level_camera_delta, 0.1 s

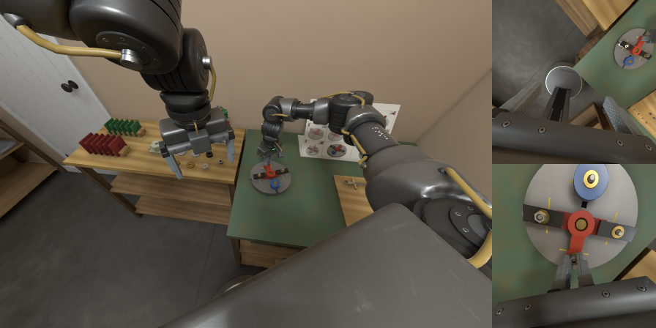R 107 610 541, 0 100 0, -79 0 -61, 12. L -93 285 246, 0 100 0, 92 0 40, 110. Base. Camera 674, 0 76 65, 100 0 0

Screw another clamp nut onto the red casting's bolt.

R501500499500499500515 L501500500500500500500 B500500500
